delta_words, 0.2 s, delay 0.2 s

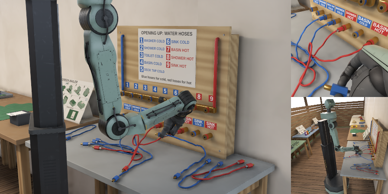R 72 534 1667, -49 87 3, 24 11 96, 5, tips 21 37 130, 25 68 130, 9 54 76, -14 51 67. Base. Camera 683, 0 20 98, 100 1 0

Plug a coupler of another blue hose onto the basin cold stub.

R right 2 up 27 away 49 tipnear 2 cw 30 tipleft 1 close 5t505523486i505478486m500500500r500499500 B500500500
